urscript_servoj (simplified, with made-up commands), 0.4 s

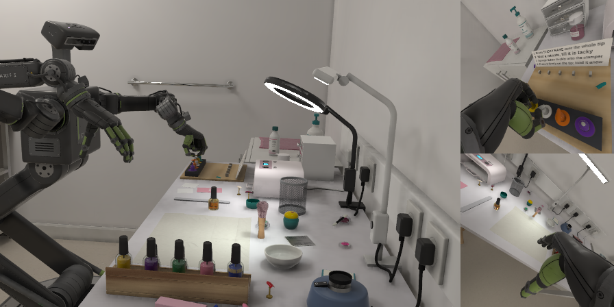R joints 45 120 -33 113 112 -58 6, 342 -477 204, 0 0 -100, 100 0 0, 96, tips 15 -12 123, 21 106 124, 4 106 125, -13 107 122, -28 104 102. L joints 87 47 -88 125 53 -106 120, 453 204 55, 10 -7 -99, -71 -71 -2, 4, tips 18 -33 106, 18 -61 108, 7 -43 74, -10 -40 66, -22 -39 59. Torso joints 239. Base. Camera 741 -1560 455, -9 97 -21, 100 9 3
right: servoj([0.7779, 2.0997, -0.5844, 1.9763, 1.9550, -1.0120, 0.0999])
right: rq_move(0)
right: set_thumb([0.015, -0.012, 0.123])
right: set_index([0.021, 0.106, 0.124])
right: set_middle([0.004, 0.106, 0.125])
right: set_ring([-0.013, 0.107, 0.122])
right: set_little([-0.028, 0.104, 0.102])
left: servoj([1.5267, 0.8166, -1.5303, 2.1858, 0.9168, -1.8573, 2.0913])
left: rq_move(245)
left: set_thumb([0.018, -0.033, 0.106])
left: set_index([0.018, -0.061, 0.108])
left: set_middle([0.007, -0.043, 0.074])
left: set_ring([-0.010, -0.040, 0.066])
left: set_little([-0.022, -0.039, 0.059])
set_torso([0.239])
set_base([0.000, 0.000, 0.0000])

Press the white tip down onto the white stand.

right: servoj([0.7695, 2.1057, -0.5821, 1.9771, 1.9610, -1.0051, 0.0976])
left: servoj([1.5835, 0.7602, -1.5913, 2.1281, 0.9763, -1.8804, 2.0738])
left: rq_move(255)
left: set_thumb([0.018, -0.037, 0.107])
left: set_index([0.019, -0.052, 0.108])
left: set_middle([0.007, -0.043, 0.073])
left: set_little([-0.021, -0.039, 0.059])
set_base([0.000, 0.000, -0.0002])
